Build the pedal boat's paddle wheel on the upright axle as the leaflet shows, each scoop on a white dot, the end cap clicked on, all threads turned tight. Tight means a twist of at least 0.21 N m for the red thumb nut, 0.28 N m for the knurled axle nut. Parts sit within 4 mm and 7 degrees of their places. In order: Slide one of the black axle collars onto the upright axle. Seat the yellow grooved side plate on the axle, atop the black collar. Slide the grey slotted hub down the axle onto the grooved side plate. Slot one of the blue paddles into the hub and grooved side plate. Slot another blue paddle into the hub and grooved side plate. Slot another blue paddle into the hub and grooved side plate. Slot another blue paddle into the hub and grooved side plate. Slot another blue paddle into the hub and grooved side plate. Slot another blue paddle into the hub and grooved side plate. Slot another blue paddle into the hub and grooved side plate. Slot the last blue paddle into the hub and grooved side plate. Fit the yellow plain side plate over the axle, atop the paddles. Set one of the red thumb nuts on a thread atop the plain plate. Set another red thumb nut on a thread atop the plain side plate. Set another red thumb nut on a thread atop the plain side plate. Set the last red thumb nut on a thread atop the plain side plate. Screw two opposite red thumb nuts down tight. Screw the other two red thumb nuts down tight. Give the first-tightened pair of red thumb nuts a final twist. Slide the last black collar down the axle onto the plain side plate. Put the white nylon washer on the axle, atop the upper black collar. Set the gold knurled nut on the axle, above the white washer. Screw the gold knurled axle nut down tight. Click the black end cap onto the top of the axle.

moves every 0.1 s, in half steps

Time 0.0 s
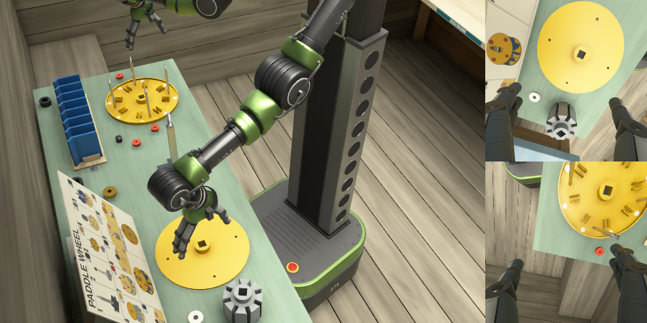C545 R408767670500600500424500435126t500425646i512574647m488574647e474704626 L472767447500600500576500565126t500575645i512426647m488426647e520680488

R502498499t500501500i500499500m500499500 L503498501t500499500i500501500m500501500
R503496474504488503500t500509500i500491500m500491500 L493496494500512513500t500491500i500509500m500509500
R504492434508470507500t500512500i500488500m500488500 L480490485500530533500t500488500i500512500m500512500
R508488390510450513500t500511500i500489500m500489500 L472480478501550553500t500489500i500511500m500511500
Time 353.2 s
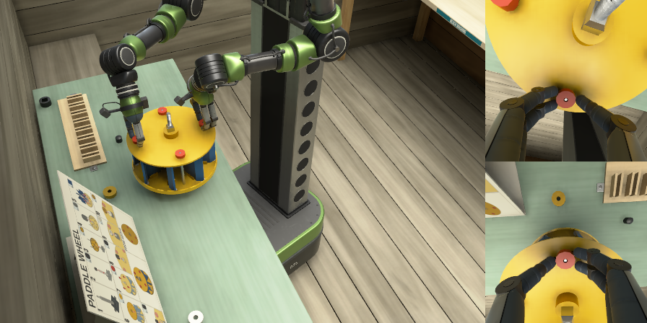C545 R420761530499600501450499586027t500476645i512520646m488521646e450705623 L467761547501600500438500579027t500524645i512479646m488480646e554704569

R501496497497354499500t500496500 L500498500500362500500t500501500i500497500m500496500
R500498500499358498500t500499501i500500501m500500501 L500500500500366500500i500499501m500499501
R500498500499374498500t500507501i500496501m500496501 L500500500499382503500t500496501i500503501m500503501
R501498502501394497500t500510500m500495500 L499498503497400504500
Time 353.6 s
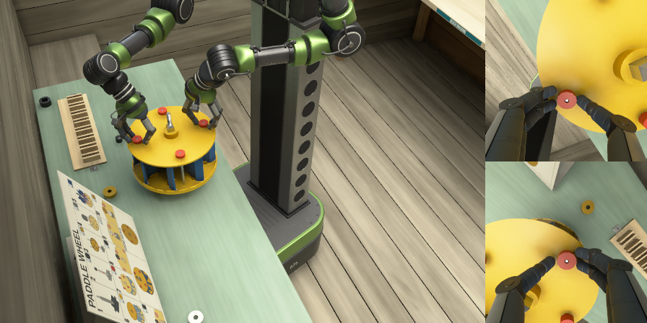C545 R420761529499600499406499533030t500475646i512522647m488522647e444701612 L467761547502600501403502524029t500524645i512478647m488479647e565700569

R501498502502442499500t500505500i500494500m500494500 L499498503498446505500t500496500i500505500m500505500
R501500502502498499500t500501499i500498499m500498499 L499500503499498503500t500499500i500501500m500501500
R501502502502554499500t500507497i500494498m500494498 L501500502499552503500t500495498i500503499m500503499
R502500504500596500500t500513494i500491496m500491496 L500500504498590501500t500490496i500506497m500507497
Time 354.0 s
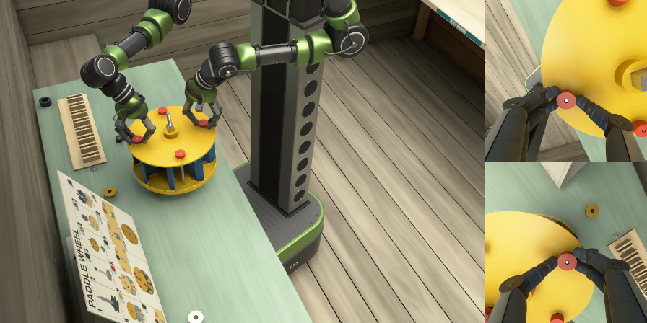C545 R420761529500600500403500526020t500481645i512518646m488518646e442700610 L467761547501600500401501517021t500521645i512482646m488482646e567700568

R500500504500622500500t500514495i500490497m500489497 L500500504499614503500t500492497i500505498m500505498
R499498503498638501500t500515494i500489496m500488496 L500498504501630502500t500491497i500505499m500506498
R501498502498646501500 L502498504501638502500t500490496i500505498m500507497
R501498502498650501500 L502498504501642502500
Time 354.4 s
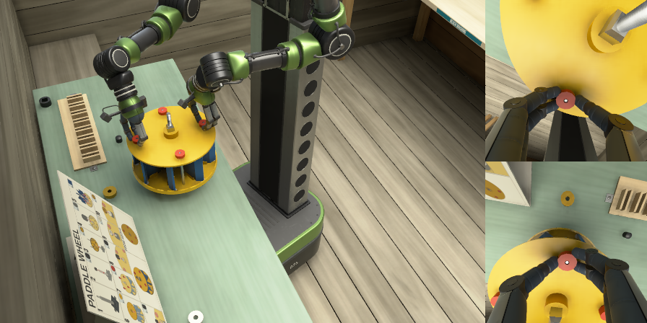C545 R420761529499600502449498586018t500482644i512517646m488517646e448704620 L467761547500600499437501578019t500520645i512484645m488483646e558703570

R501498502496642500500 L502498504503634501500t500489496i500507498m500508497
R501498502496622500500 L502496504503614501500m500508498
R503496501496592502500 L502496504502586499500t500490497
R503496501496556502500 L501496502502552499500
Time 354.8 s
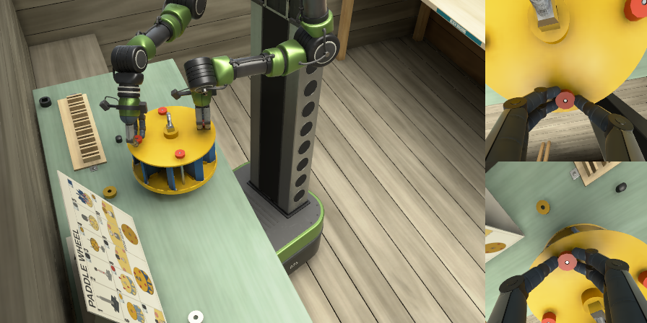C545 R420761529501600501508499600018t500482644i512517646m488517646e453706627 L467761547499600500491500600019t500519644i512483646m488483646e548706566

hold
hold
L501498502500502500500
hold
hold
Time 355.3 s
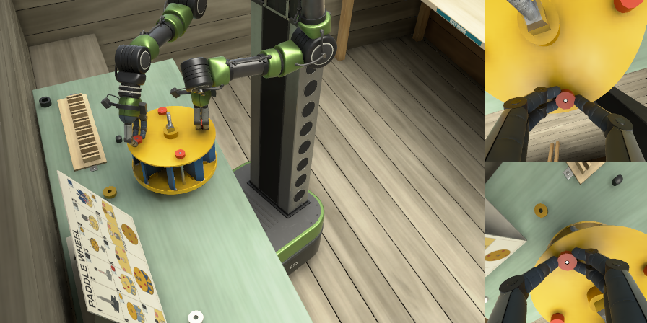C545 R420761529500600500520500598018t500482644i512517646m488517646e454706628 L467761547500600501502500600019t500519645i512484646m488483646e545706565

R504496503500476500500t500513495i500491497m500490496 L501496502500478500500t500491497i500506498
R504496503500448500500t500506498i500496499m500496499 L501496502500450500500t500496499i500503499m500504499
R504496503501410502500t500499500i500501500m500501500 L501496502500414500500t500501500i500499500m500499500
R504494503501382502500t500498500i500502500m500502500 L501494502500388500500t500502500i500498500m500498500
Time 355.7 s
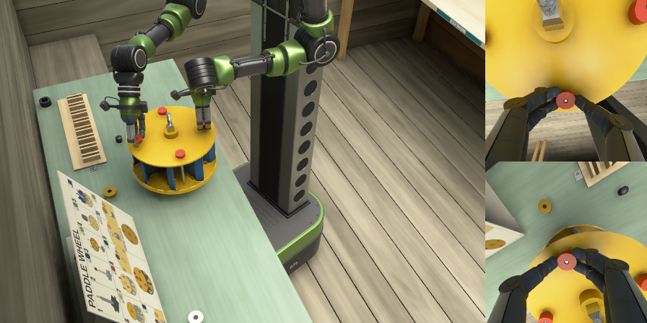C545 R420761529500600500496500600020t500480645i512517646m488517646e453706627 L467761547500600500479500598020t500520645i512483646m488482646e549705566

R504494503500360500500t500498500i500503500m500503500 L501496502500370500500t500503500i500497500m500497500
R503496501499352498500t500497500i500504500m500505500 L503496501500362500500t500503500i500496500m500496500
R500498500498354496500 L501498502500362500500t500503500i500496500
R500498500499358498500t500499501i500500501m500500501 L501500502500366500500t500501500i500499501m500500501
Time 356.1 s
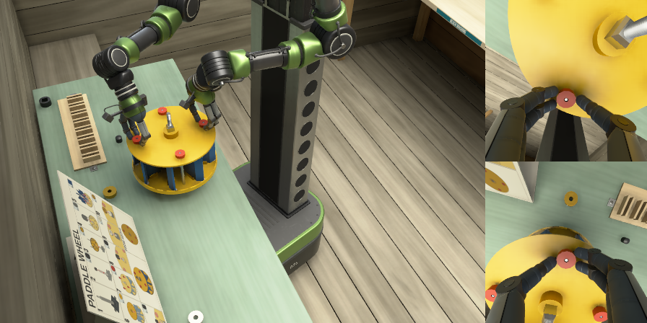C545 R420761530499600501425499567027t500477645i512521646m488521646e447703618 L467761547501600500418501557028t500524645i512479646m488478646e560702570

R500498500499374498500t500503501i500496501m500496501 L501500502499382503500t500496500i500503500m500505500
R501498502501394497500 L500500500497402504500i500504500
R501498502501442497500t500505500i500495500m500495500 L499500503497446504500t500496500i500505500
R501500502502498499500t500501499i500498499m500498499 L501500502499498503500t500498499i500501500m500502499
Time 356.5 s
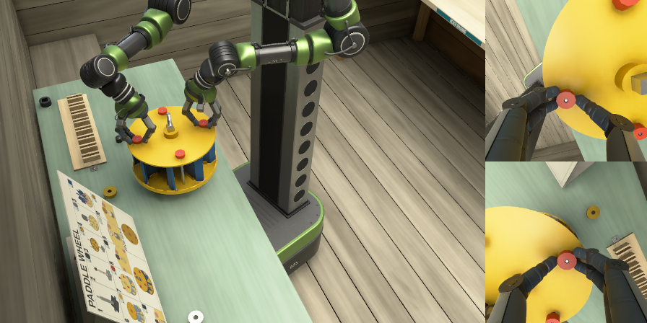C545 R420761529500600499401500510022t500479646i512519647m488518647e442699608 L467761547501600501400501502023t500522645i512482646m488482647e568700567

R501500502500554500500t500507497i500493497m500494498 L502500504499550503500t500492497i500505498m500507497
R501500502500596500500t500513495i500489496m500490496 L502500504499590503500t500486494i500509496m500512495
R501500502500622500500t500515495i500488496m500488496 L500500504499614503500t500484494i500510496
R501498502500638500500t500516494i500487496m500488496 L500498504501632502500t500484494i500510497m500511497
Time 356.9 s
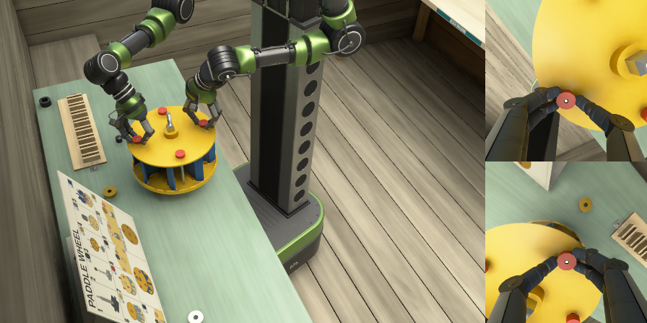C545 R420761529500600501413499550019t500480645i512517646m488517646e445702615 L467761547500600500408500539020t500521644i512484645m488484645e564701570

R501498502498646501500m500489496 L502498504501640502500
R501498502498648501500t500515494 L502498504503642501500
R501498502496642502500i500489495m500490496 L502498504503634501500m500512496
R500498500496620502500 L502498504502614499500
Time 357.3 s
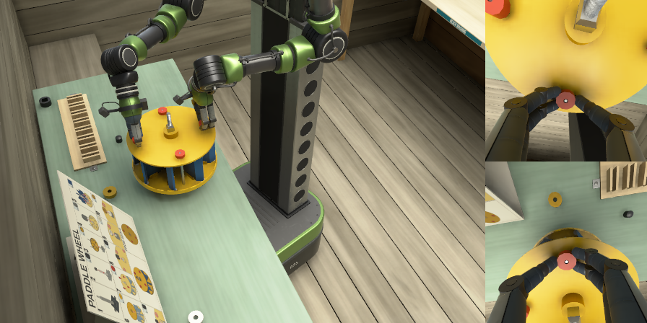C545 R420761529500600502478498598019t500480645i512517646m488516646e451705625 L467761547499600500463500593019t500520644i512484646m488484646e552705568

R500496500496584502500t500509497i500492498m500494498 L502498504502580499500t500490497i500507498m500508498
R503496501496526502500t500502500i500498500m500498500 L502496504502524499500t500498499i500502499m500502499
R503496501498468501500t500499500i500501500m500501500 L502496504502470499500t500501500i500499500m500499500
R504496503498414501500t500497500i500502500m500502500 L501496502500418500500t500503500i500498500m500498500
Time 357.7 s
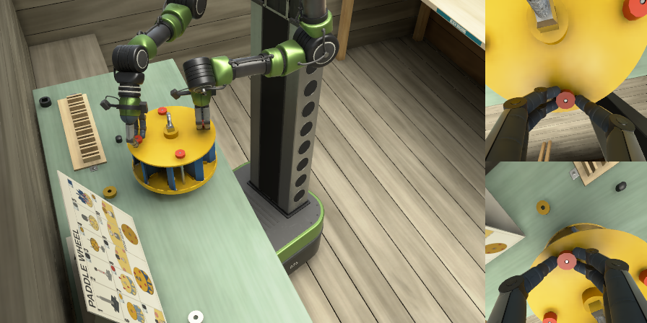C545 R420761529500600500505500600021t500479645i512519647m488517647e453706627 L467761547500600500488500599022t500521645i512483646m488482646e547706566

R501496502500380500500t500497500i500503500m500503500 L501496502499386498500t500503500i500497500m500497500
R501496502500360500500t500495500i500506500m500507500 L503496501500366500500t500504500i500497500
R502496499499352498500t500495500 L500498500500360500500t500501500i500497500m500498500
R502498499499354498500 L500498500501360502500
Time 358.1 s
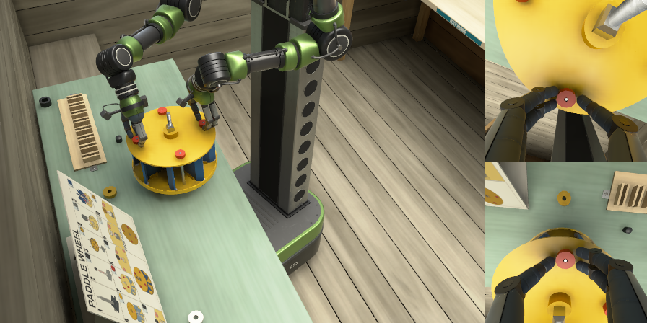C545 R420761530499600501446498584030t500475645i512523647m488522647e448704620 L467761547501600500436501577028t500525645i512480646m488479646e558703570

R502498499499360498500t500502501i500496500m500497500 L500500500499366503500t500499501i500501501m500502500
R501498502499378498500t500510501i500494500m500495500 L498498501499384503500t500497501i500504501m500505500
R501498502501402497500t500510500 L496496502498406505500
R502498504501454497500t500506500i500495500m500495500 L497496504500454504500t500499500i500501500m500501500
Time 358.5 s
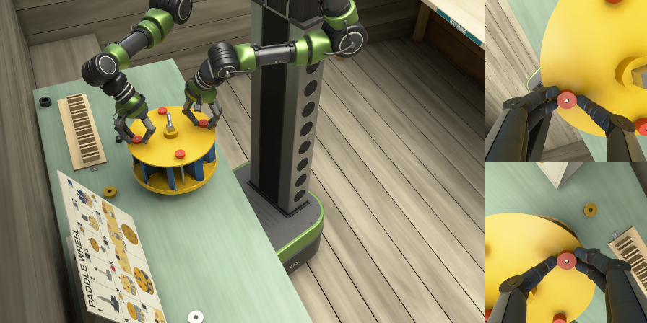C545 R420761529499600499401499517023t500479646i512520647m488520647e443700610 L467761547502600501400501508024t500523646i512482647m488482647e567700568

R501500502502508499500t500503498i500498499m500498499 L499500503499508503500t500495498i500503498m500502499
R502500504500564500500t500508496i500493497m500494498 L501500502498560501500t500490496i500507497m500506497
R499500503500602500500t500514494i500490496m500491496 L500500504499596503500t500493497i500504498m500504498
R499500503500626500500t500514494i500490496m500489496 L500498504499618503500t500493498i500504499
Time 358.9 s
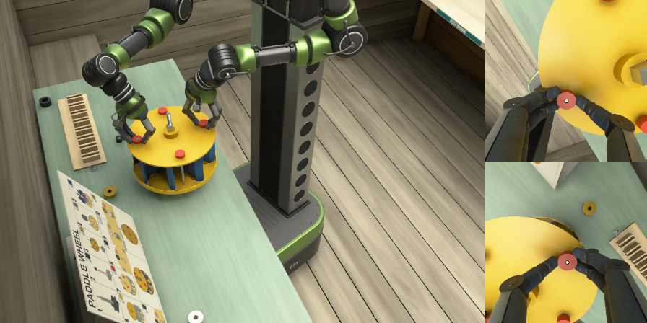C545 R420761529499600500407499536020t500481645i512518646m488519646e444701612 L467761547501600500404501526020t500521645i512483646m488484645e565700570

R499498503499640498500t500515494i500489496m500489496 L500498504502634504500t500492497i500505498m500504499
R502498504498648501500t500516494 L500498504501640502500t500491497i500506498m500505499
R502498504498650501500i500490497m500489496 L500498504503642501500t500489496i500508497m500506498
R502498504496638502500 L500496504503630501500i500509497m500507498
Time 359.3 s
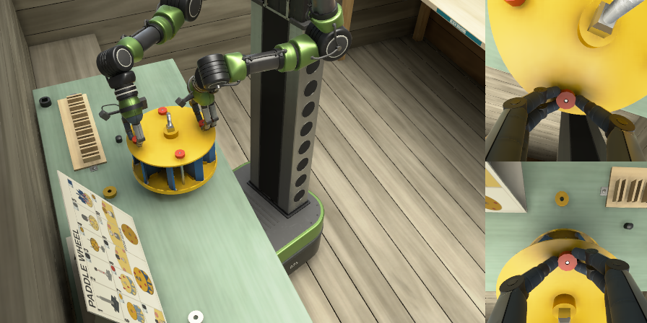C545 R420761529500600502462498593019t500481645i512517646m488518646e450705623 L467761547500600499449501586019t500520644i512483646m488484645e554704569

R504498503496616500500 L502496504503610501500t500489497i500510497m500508498
R504496503494586501500 L502496504502580499500t500488496i500511496m500509497
R504496503496550502500 L502496504500546500500t500486495i500513495m500511496
Li500513496
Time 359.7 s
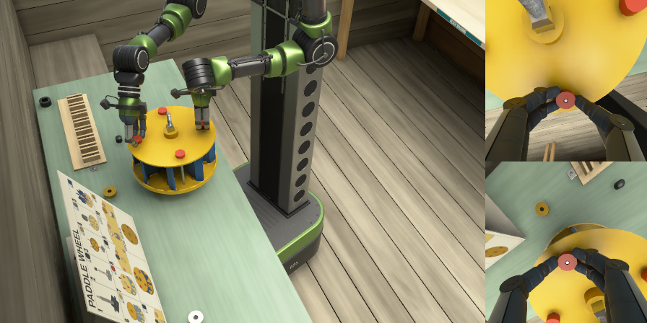C545 R420761529500600500516500599019t500481645i512517646m488518646e454706627 L467761547500600500499500600019t500519644i512483646m488484646e546706565

hold
hold
hold
hold
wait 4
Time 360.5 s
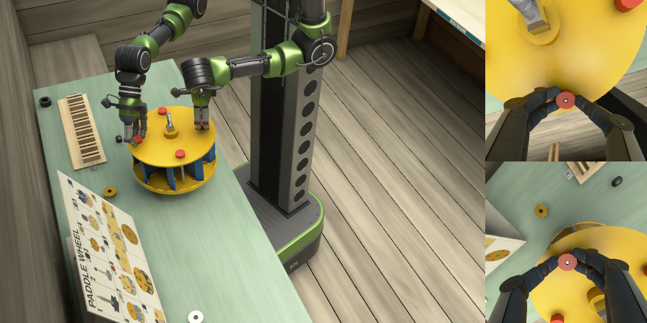C545 R420761529500600500519500598019t500481645i512517646m488518646e454706628 L467761547500600500502500600019t500519644i512483646m488484646e546706565

R504496503500476500500t500509497i500494498m500493498 L502496504500478500500t500493498i500507498m500506498
R504496503500448500500t500501500i500499500m500499500 L502494504500450500500t500499500i500501500m500501500
R504496503500410500500t500499500i500501500m500501500 L502494504500414500500t500501500i500499500m500499500
R504496503500382500500t500498500i500503500m500503500 L502494504500388500500t500502500i500497500m500497500
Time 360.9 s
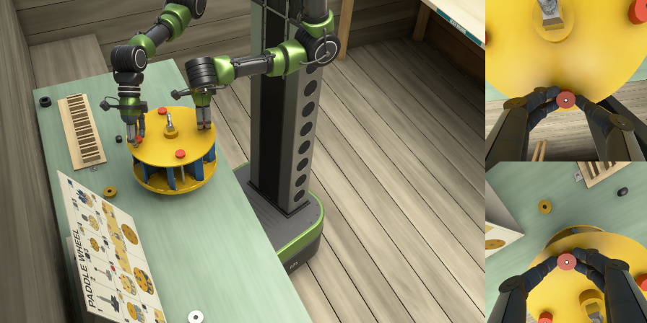C545 R420761529499600501503499600021t500479645i512518646m488518646e453706626 L467761547500600500486500599021t500521645i512482647m488483646e549705567

R504496503499362498500t500498500i500504500m500505500 L502496504502370499500t500503500i500496500m500497500
R503496501499354498500t500498499 L501498502500360500500t500503500m500497500
R502496499499354498500t500498499 L498498501501362502500i500496500m500496500
R499498498499358498500t500499500i500500501m500501501 L500500500499366503500t500501501i500499500m500499501
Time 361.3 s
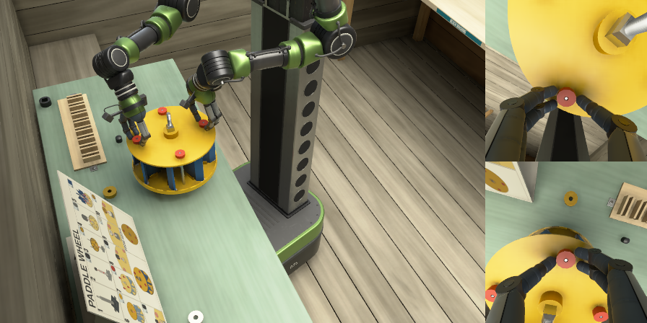C545 R420761530499600501425499567029t500476645i512521646m488523646e447703618 L467761547502600500418501557029t500524645i512478647m488479646e560702570

R500498500499374498500t500503501i500496501m500497501 L500500500499382503500t500496501i500505500m500504501
R501498502501394497500t500503501i500495500 L498498501499400503500i500505500m500505500
R503498501501442497500t500504500m500495500 L497498504499444503500t500500499i500505500
R503498501502498499500t500505500m500495500 L499500503499498503500t500497499i500501499m500502499
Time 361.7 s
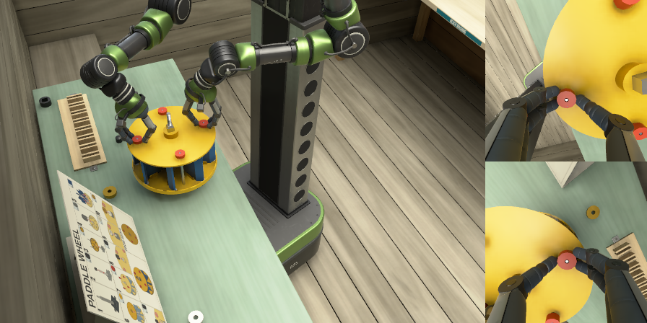C545 R420761530499600499401499513024t500478646i512519647m488521647e442699608 L467761547501600501400501505023t500522646i512481647m488482647e568700567

R501500502500554500500t500506498i500494498m500496498 L502500504499552503500t500492497i500504498m500505498
R500500504500596500500t500509496i500491497m500493497 L502500504499590503500t500486495i500509496m500510496
R499500503500622500500t500510496i500490497m500491497 L500498504499614503500t500488496i500507498m500508497
R501498502500638500500t500511496m500490497 L500498504501630502500t500487495i500507497m500508497
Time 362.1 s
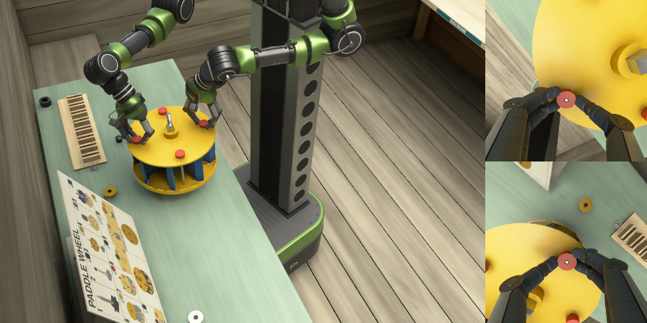C545 R420761529499600501413499549019t500481645i512516646m488519646e445702614 L467761547501600500408501539019t500520644i512484645m488485646e564701570

R501498502498646501500t500513495i500489496m500489496 L500498504501640502500t500488496i500507498
R501498502498650501500t500514494m500488496 L502498504501642502500t500491497i500506498m500506498
R501498502496642500500m500489496 L502496504501634502500t500491497m500507498
R503498501496622500500 L502496504503614501500
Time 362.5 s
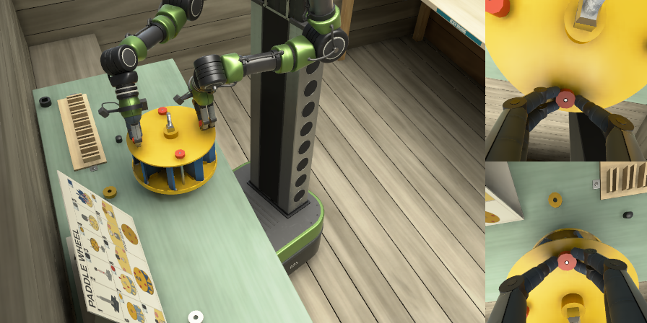C545 R420761529500600502478498597018t500481644i512515646m488518646e451705624 L467761547499600499463501593019t500519644i512483646m488484646e552705568

R503496501495592503500 L500498504502586499500
R503496501496556502500 L500498504502552499500t500490497i500508497m500508497
R503496501496528502500 Lt500489496i500510497m500510497
Lt500487495i500511496m500511496
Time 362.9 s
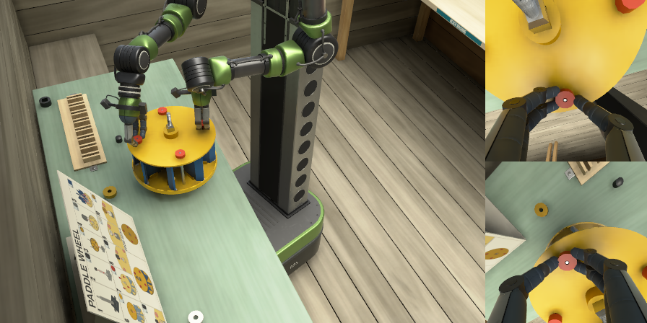C545 R420761529500600500518500598017t500482644i512515646m488518646e454706627 L467761547499600500501500600019t500519644i512482646m488484646e546706565

Li500512496m500512496
hold
Rt500512496 Lt500489496i500511496m500511496
Rt500506498i500496498m500495498 L501496502500484500500t500495498i500505498m500505498
Rt500499500i500501500m500501500 L499496503500460500500t500501500i500499500m500499500
